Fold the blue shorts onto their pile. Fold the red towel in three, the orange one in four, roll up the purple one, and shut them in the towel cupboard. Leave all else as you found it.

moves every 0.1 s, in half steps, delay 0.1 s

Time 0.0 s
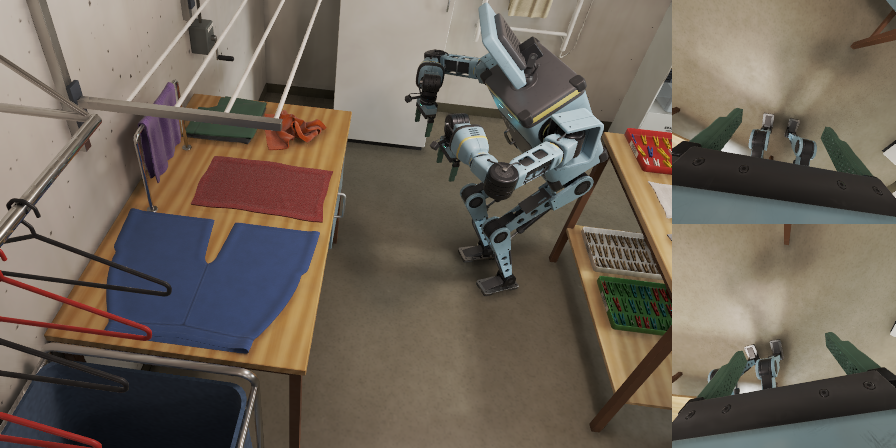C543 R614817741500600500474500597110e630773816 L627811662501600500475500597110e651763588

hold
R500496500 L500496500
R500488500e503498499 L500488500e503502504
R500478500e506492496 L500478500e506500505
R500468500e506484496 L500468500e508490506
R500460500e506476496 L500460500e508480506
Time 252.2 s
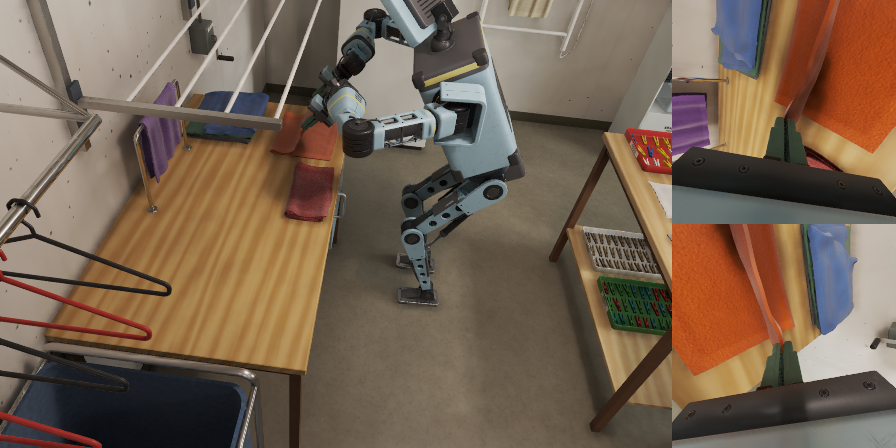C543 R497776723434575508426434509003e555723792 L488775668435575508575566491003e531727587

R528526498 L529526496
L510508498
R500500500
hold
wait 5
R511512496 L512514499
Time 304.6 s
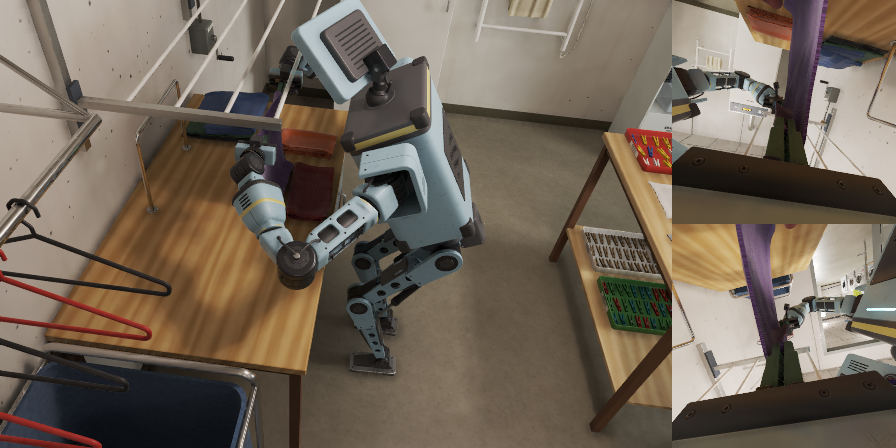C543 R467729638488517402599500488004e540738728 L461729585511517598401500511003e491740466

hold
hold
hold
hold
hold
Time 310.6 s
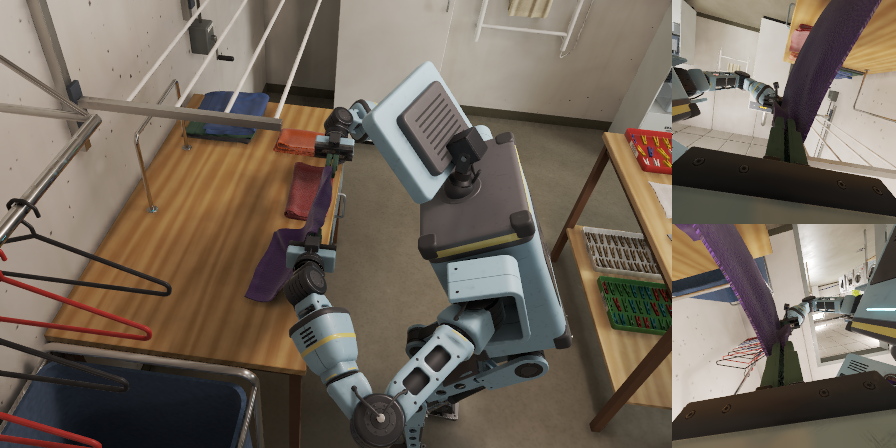C543 R512729539489517402599500489004e583738629 L505729486510517598401500511003e536740367

B481500500
B493500500
hold
hold
hold
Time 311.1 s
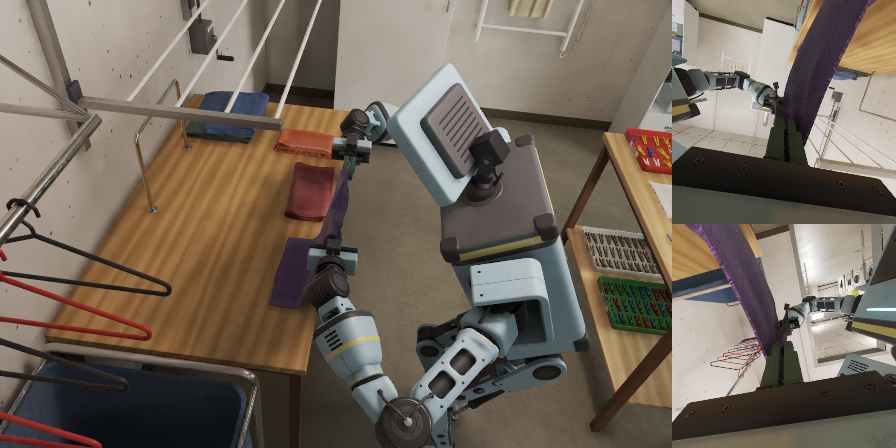C543 R521729538489517402599500489004e593738628 L515729485510517598401500510003e545740366

hold
hold
hold
hold
hold
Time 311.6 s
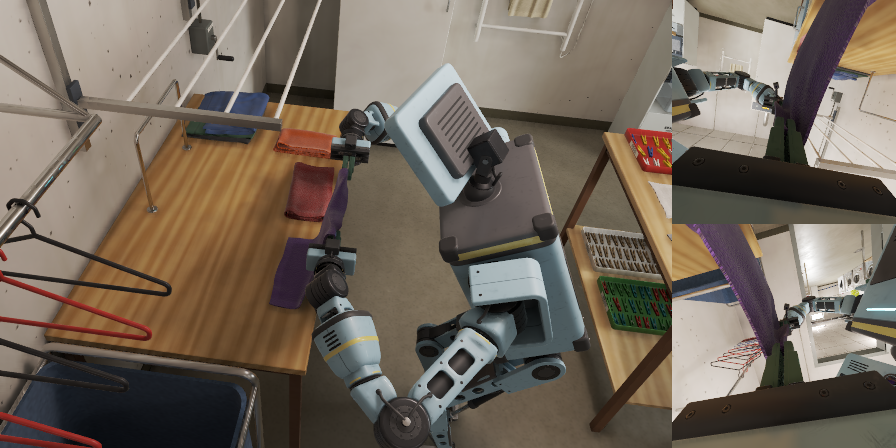C543 R521729538489517402599500489004e592738628 L514729485511517598401500511003e545740366

hold
hold
hold
hold
hold
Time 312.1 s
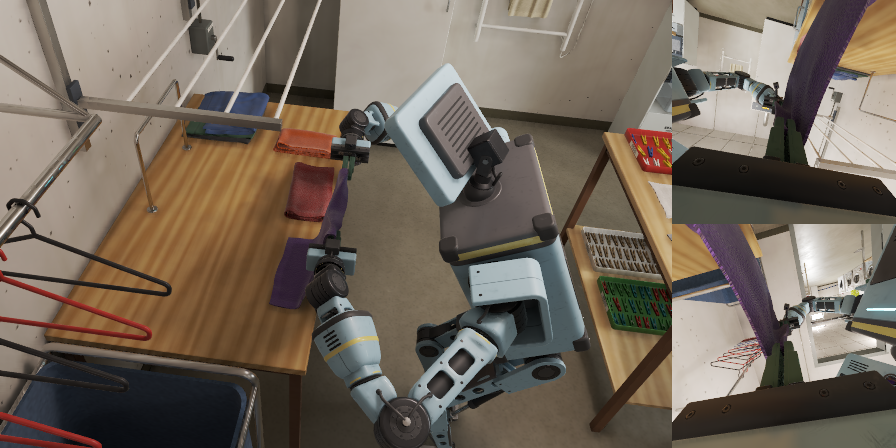C543 R521729538489517402599500489004e592738628 L514729485511517598401500511003e545740366

hold
hold
hold
R527492489 L528490487
R558482476497500501500 L556482471503502499500
R572476470 L568478464504502502500
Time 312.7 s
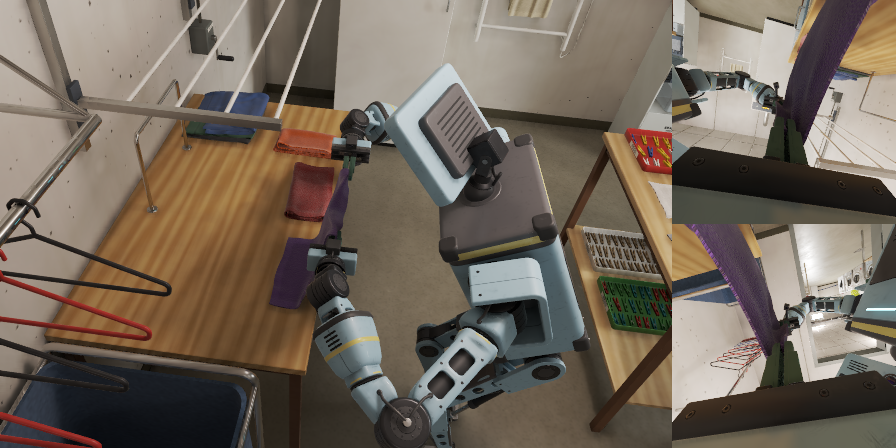C543 R523729537489517402599500489004e594737629 L516729484511517598401501511003e547739365

R572478470497502501500 L567478465504502502500
R566480472 L565478469504502500500
R561484474496500500500 L561484469
R540514477 L539514474
R515548483 L516548481
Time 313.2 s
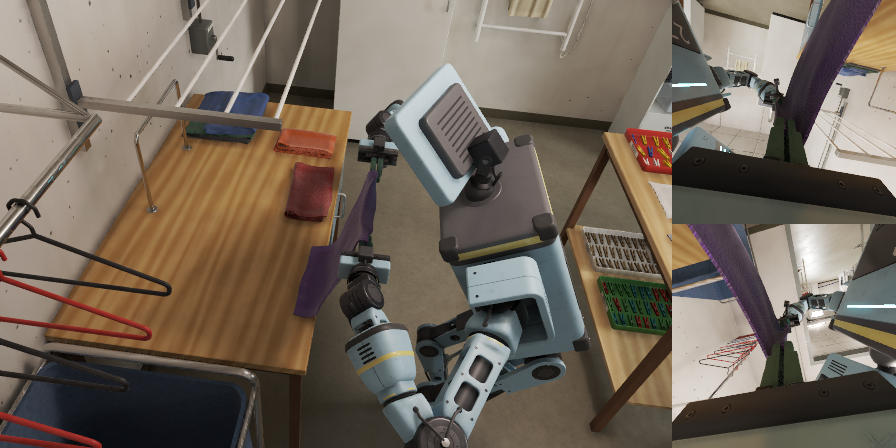C543 R541723529488514402599500488004e605732632 L534723475511514598401500511003e561735353

R501566485 L501566485
R498566486 L501566485500502500500
R501564485 L503564484
R502566486 L503568484
R500572491e497520496 L499574488e515512496
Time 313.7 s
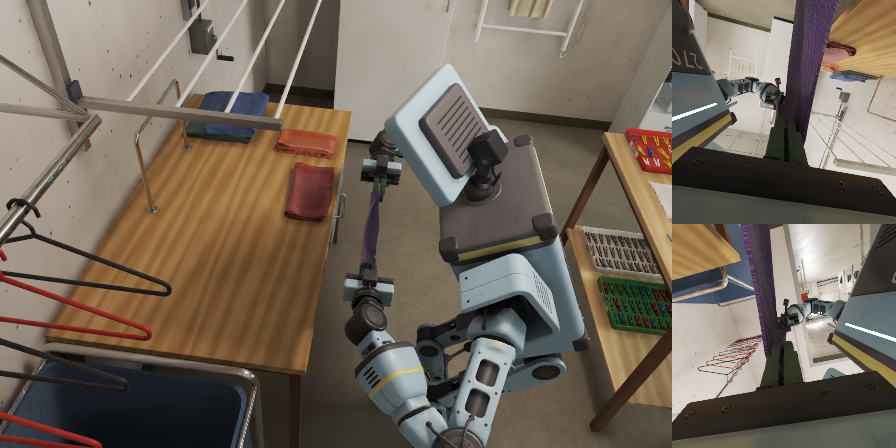C543 R543738525488513402599500488004e606737632 L536738470512514598401500512003e569739350

R495576497 L495578496
R494580499 L496580498
R496580500 L498582499
R496580500 L498582499
R496574500 L496576498
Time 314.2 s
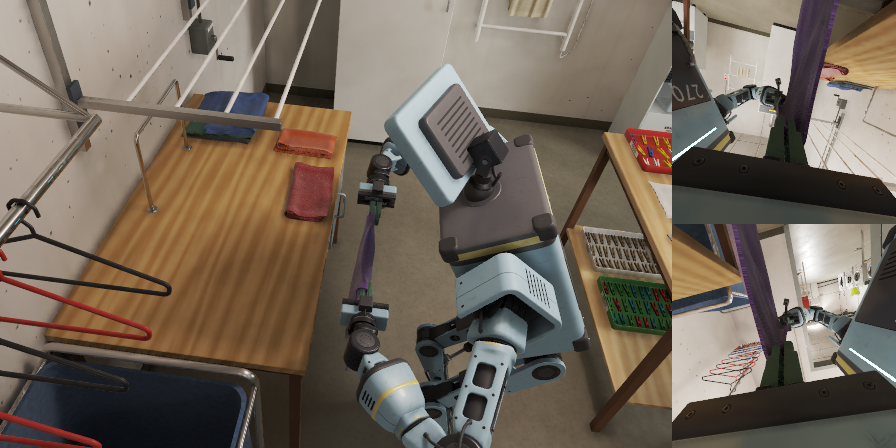C543 R543759523488513402599500488004e605744630 L536759469512513598401500512003e572745350

R496546500 L498546499
R497516501 L498516499
R500502500
hold
hold
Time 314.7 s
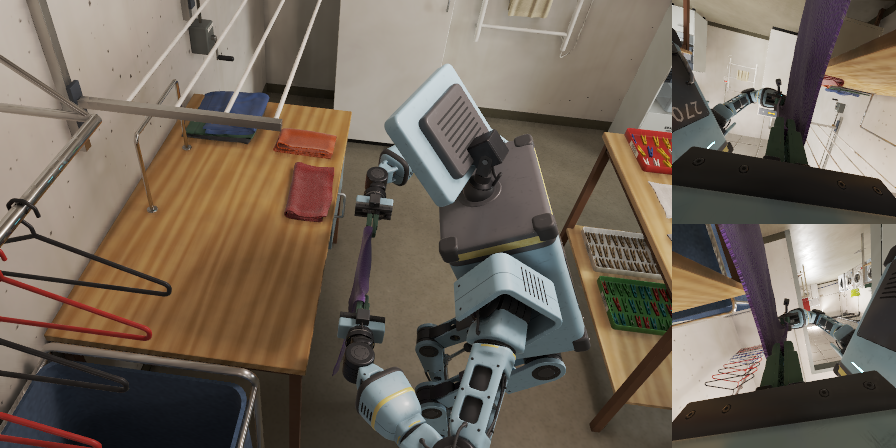C543 R542770523488514402599500488004e605749628 L535770468512514598401500512003e572750352

hold
R499498502
hold
hold
hold
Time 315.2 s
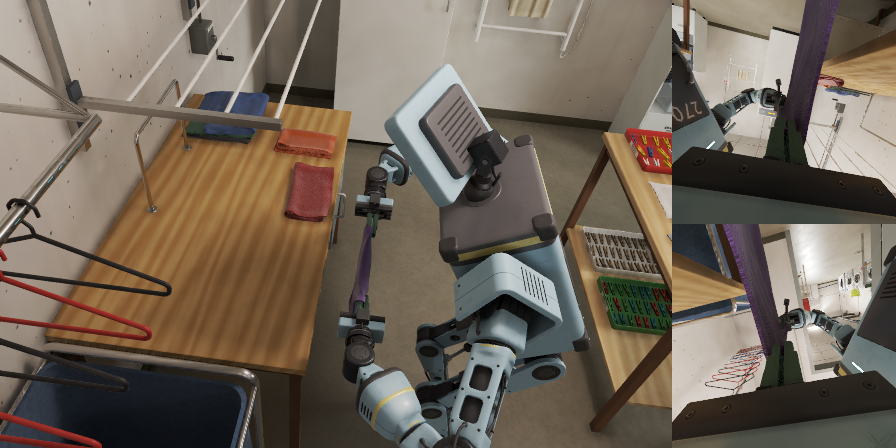C543 R542770523488514402599500488004e605749628 L535770469512514598401500512003e572750352

R500498500
hold
R500500500
hold
hold
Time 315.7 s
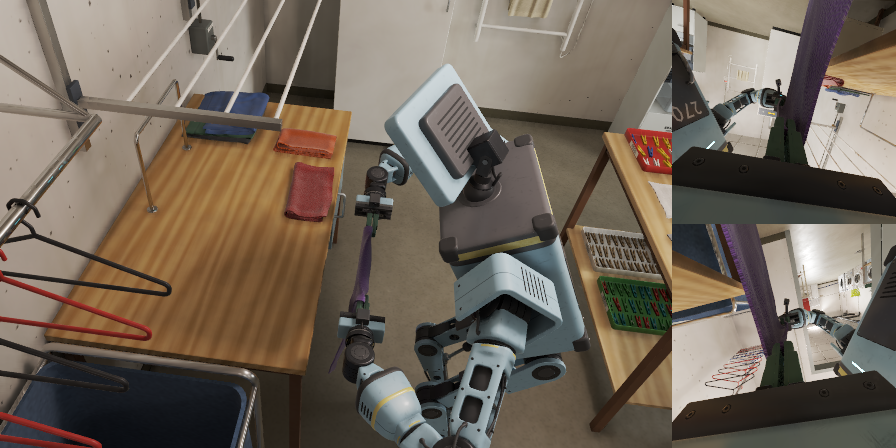C543 R542769523488514402599500488004e605749628 L535770469512514598401500512003e572750352

hold
hold
hold
B501500500
B508496500
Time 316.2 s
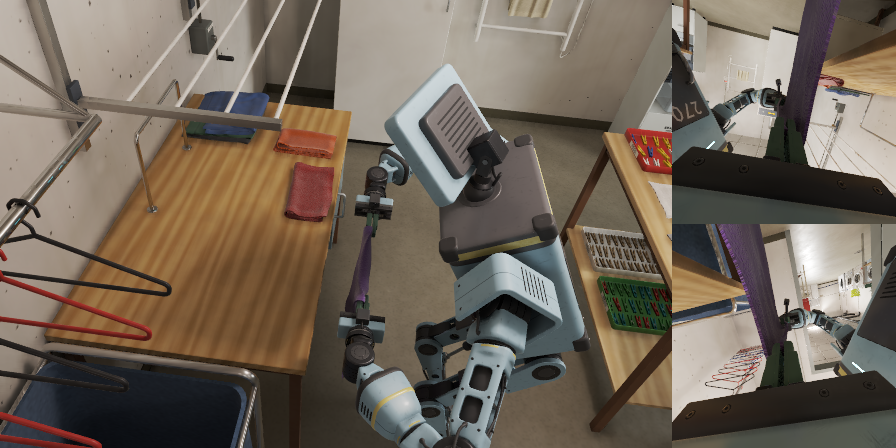C543 R542769523488514402599500488004e605749628 L535770468512514598401500512003e572750352

L500500500 B520488500
L496502503498502499500 B532480500
B540476500
B540476500
B533481500
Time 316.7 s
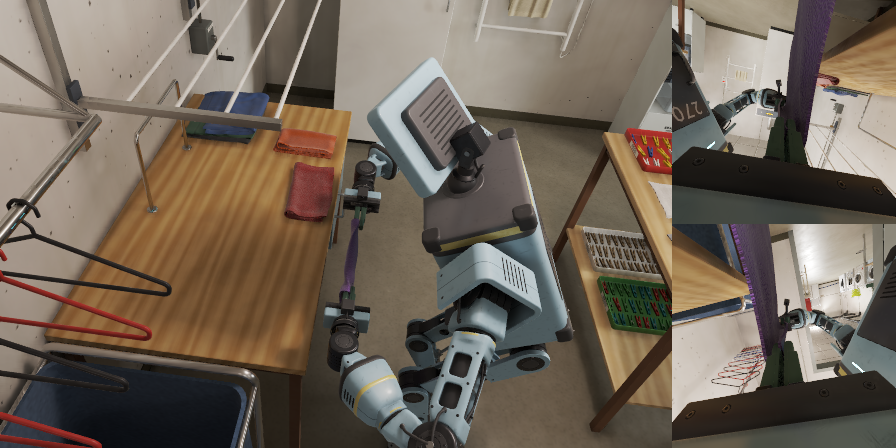C543 R531769532488514402599500488004e594749637 L524770477512514598401500512003e561750360

B520489500
B509497500
B511501500
B525501500
L493502501 B541500500
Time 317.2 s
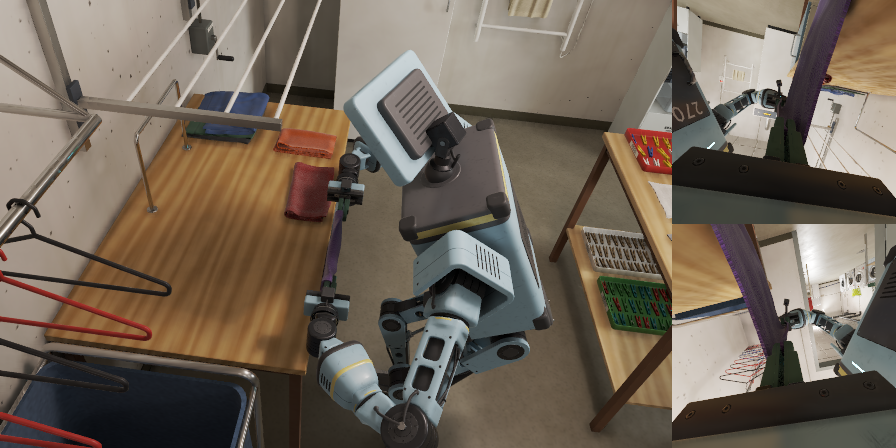C543 R521769539488514402599501488004e583749644 L514769484512514598401500512003e550750367

B553500500
B558500500
B559500500
B555500500
B547499500
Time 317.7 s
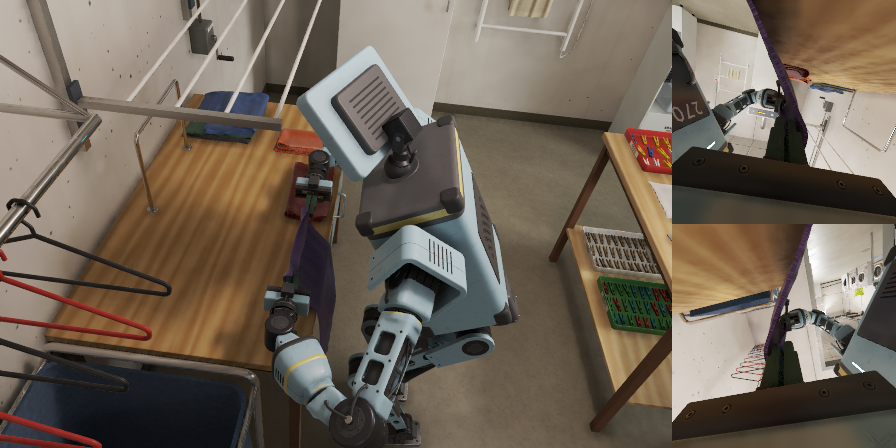C543 R493769542488514402599500488004e556749647 L486770487512514598401500512003e523750370

B534499500
B520500500
hold
hold
hold
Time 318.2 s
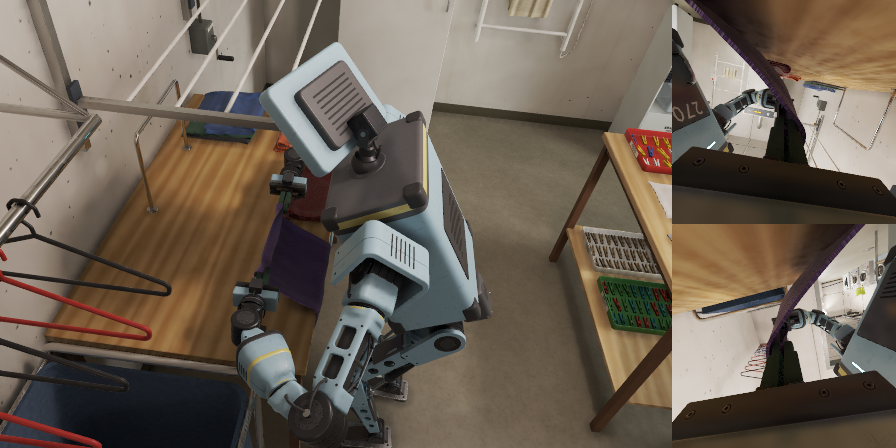C543 R476770544488514402599500488004e540749649 L469770489512514598401500512003e507750372

hold
hold
hold
hold
hold
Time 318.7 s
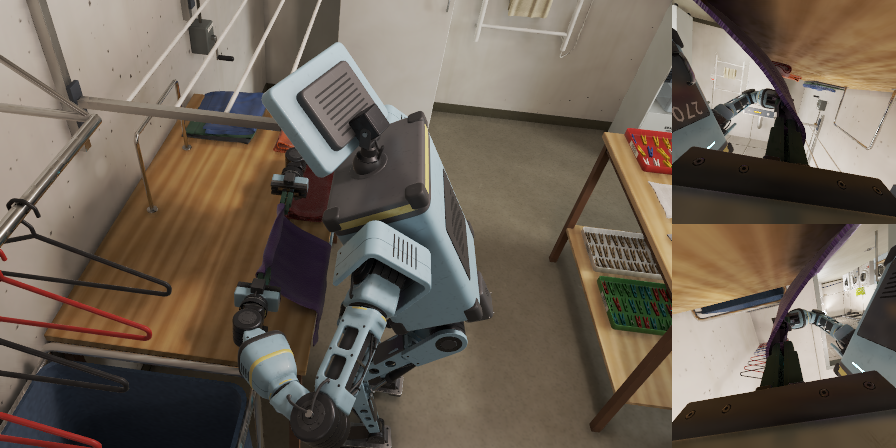C543 R477769544488514402599500488004e540749649 L470770489512514598401500512003e507750372

R471500504 L470500503
R441500508 L441500508
R427498510 L430500509
R430498509 L430500509
R432498508 L430498509
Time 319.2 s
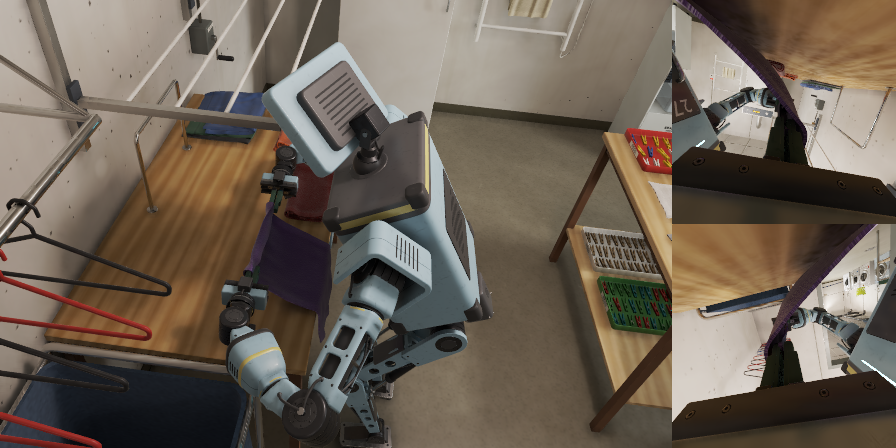C543 R467769545488514402599500488004e534753646 L460770491513514598401500513003e502754376

R431500510 L430498509
R430500511 L430500509
R431500510e453508478 L431500510e460508534
R431498510e452504475 L432500508500498500500e460504534
R431498510e453506473 L432500508e461506537
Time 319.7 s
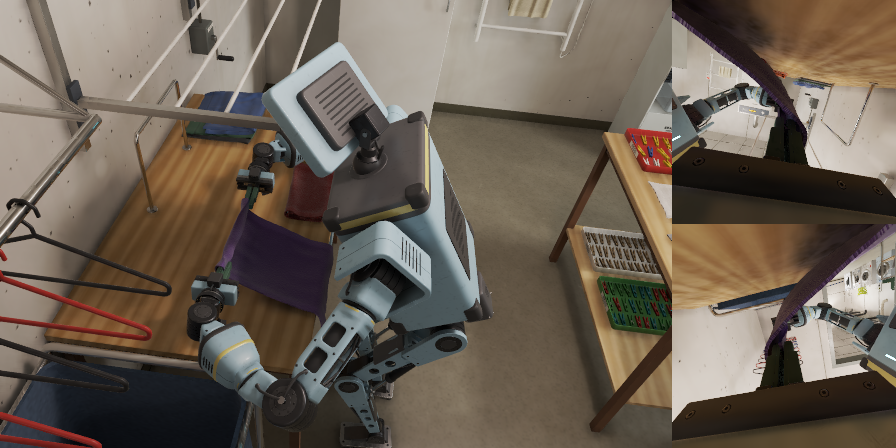C543 R448770548489514402599500489004e522757640 L441770493513514598401500513003e491758386

R430500509e452506471 L431500510e459506540
R434500509e456504471 L434500509e461504541
R460498505e474500481 L459498503
Re494500495 L487500500
hold
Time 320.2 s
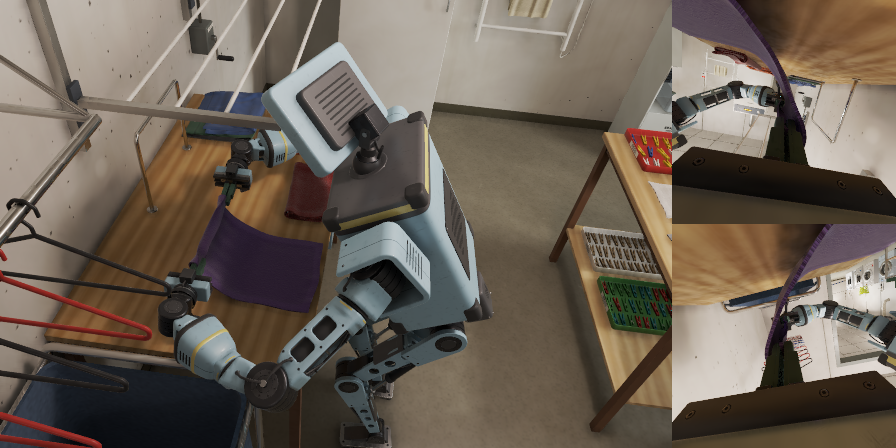C543 R432770550489514402599500489004e510758633 L425770495512514598401500512003e481759396

R502500501
hold
hold
hold
R502502501
hold
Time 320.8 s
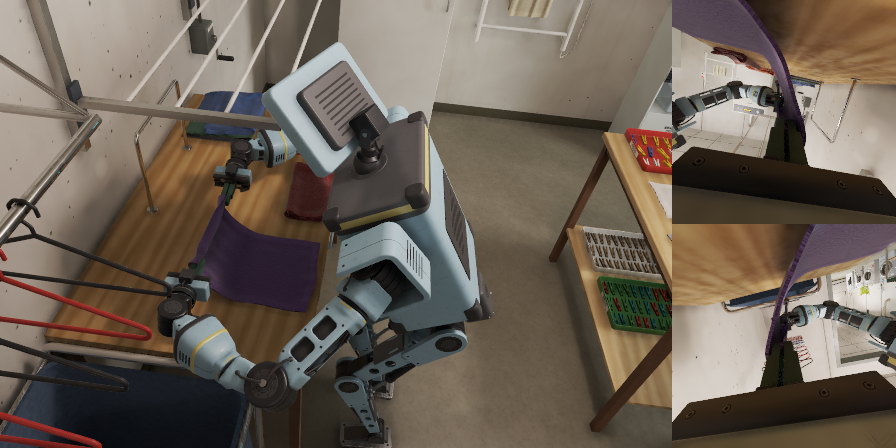C543 R432770550488514402599500488004e510758633 L425770495512514598401500512003e481760396

hold
hold
R500498500501498522500 L500498500505504522500
R497498501503494546500 L500498500507508545500
R500500500505492555500 L501500498506510554500
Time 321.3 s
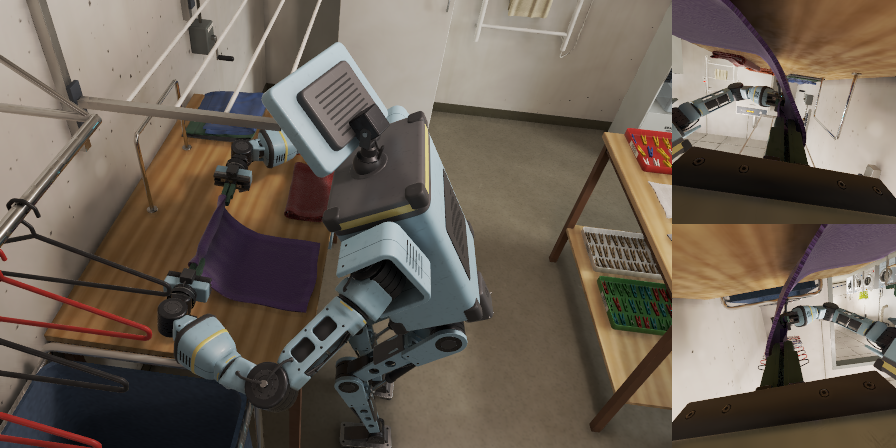C543 R432770550488514402599511489004e510759633 L425769495512513598402489514003e481760396

R500500500507494556500e503510495 L499500497505508555500
R500500500506494554500 L500500500507508556500
R499500502505492555500 L502500501507508556500
R500500500505492555500 L500502500506508554500
R500500500508494554500 L498500499506508554500e501508503
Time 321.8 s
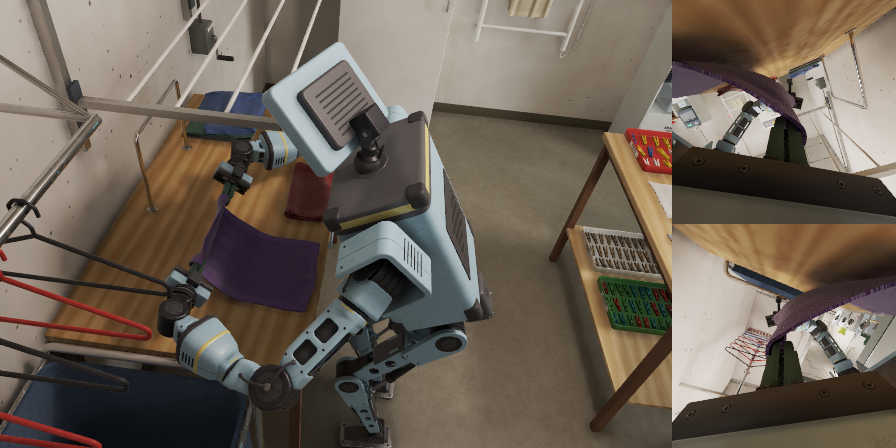C543 R432770550488513402580559498004e511763631 L425769495512513598422441518003e483764398

R500500500508494554500e502508496 L500500500506508554500
R502500501506492554500 L500498500507508556500
R499498502505492555500 L500498500507508556500
R500502500507494556500 L500502500506508554500
R500500500507494556500 L500500500505508555500
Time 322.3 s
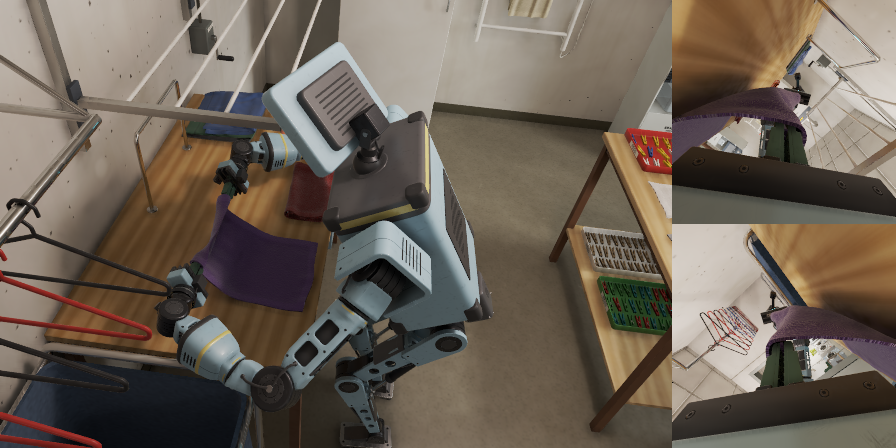C543 R432770550488513402541591507004e511767629 L425769495512513598462409517003e483767400

R502500501506492554500 L500500500505508555500
R499500502506492554500e500508496 L501500498506508554500
R500500500507494556500 L501500498508510554500
R500498500507494556500 L500500500507510556500e501508507
R500500500506492554500 L500500500505508555500
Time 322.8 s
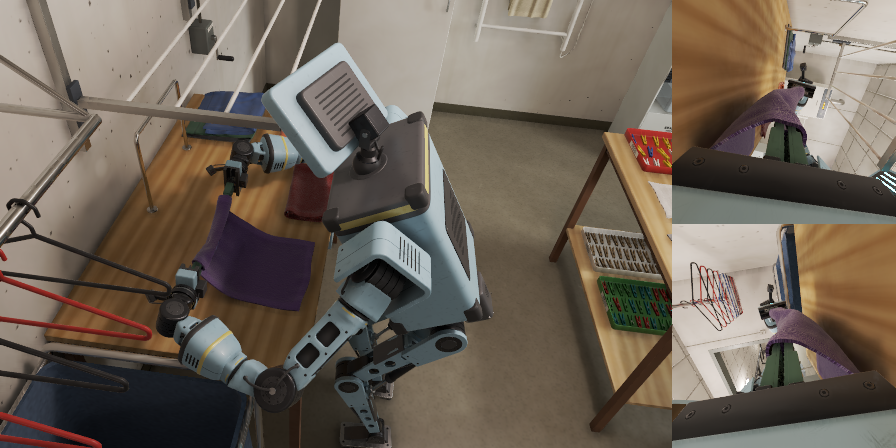C543 R432770550488513402490598515004e512770627 L425769495513513598513402511003e485772402

R499500502506492554500 L499500497505508555500
R499502502508494554500 L501500498506508554500
R501500503508494554500 L500500500506508554500
R501500503505492555500 L500500500507508556500
R500500500505492555500e500506491 L499500497507508556500
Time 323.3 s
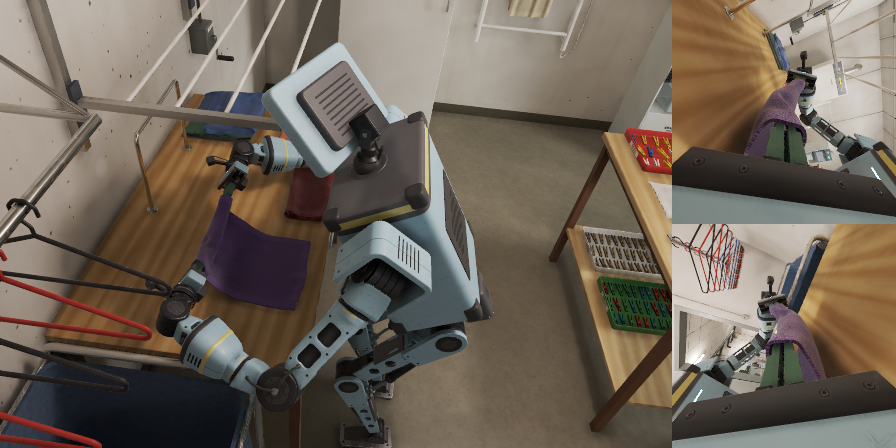C543 R432769550488513402442579518004e512774624 L425769496512513598560420503003e485774405

R500500500508492554500 L499500497505508555500
R501498503508494554500 L500500500505508555500
R501500503506494554500 L500502500506508554500
R501500503505492555500 L501500498506510554500
R499500502507492556500 L499500497505508555500e500504504
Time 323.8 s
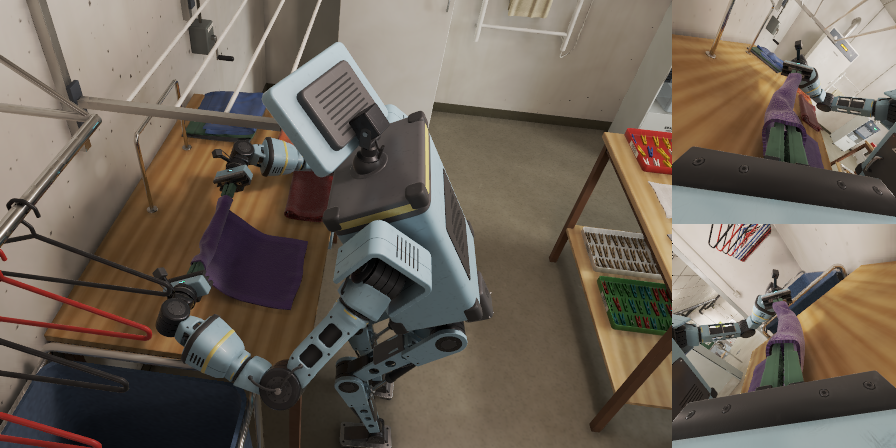C543 R432769550488513402410540516004e512776621 L425770496512513598592461494003e487777408

R499500502508494554500 L499500497505508555500
R502498501508494554500 L501500498505508555500
R502500501507492556500 L501500498505508555500
R499500502505492555500e498504495 L501500498506508554500
R499502502506492554500 L502504501506510554500
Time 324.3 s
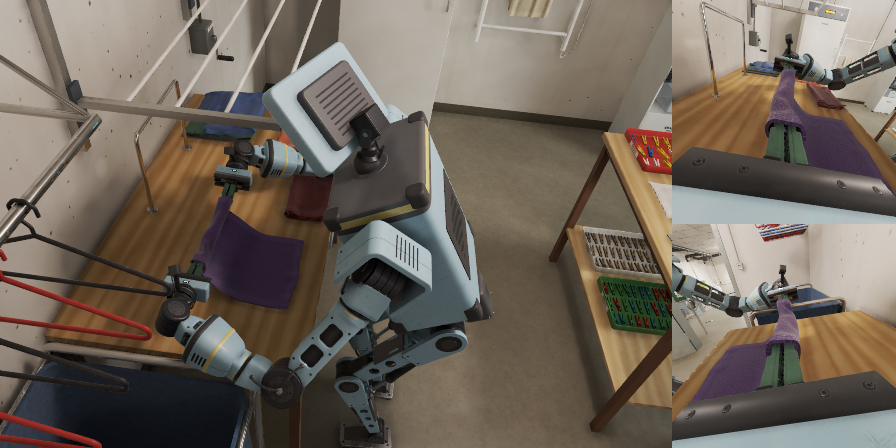C543 R432769549488513402401488510004e512779617 L425769495512514598598512487003e487779410

R498502504508494554500 L501508503506510554500
R496502503508494554500 L501510503506508554500
R497500501508494554500 L501514503507508552500
R496502498499502488500 L496504498500500487500
hold
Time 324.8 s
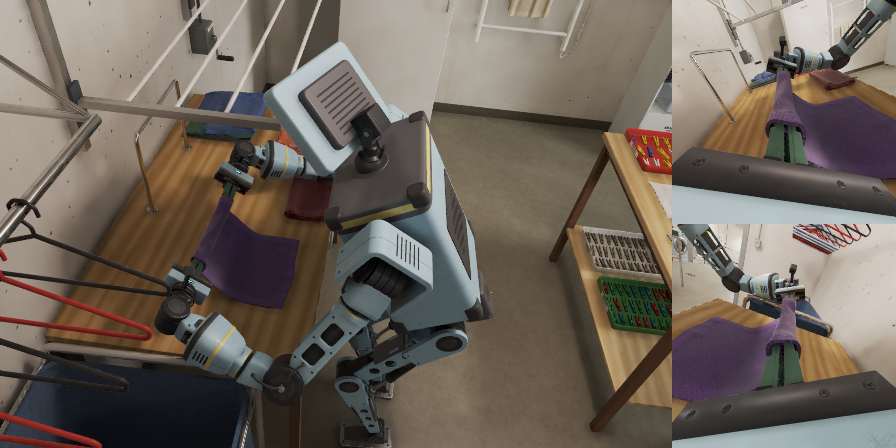C543 R433770550488513402417445503004e512781615 L425767495511514598586548483003e487781412

L495504497499498484500
hold
hold
L498506495500500500500
L500504496
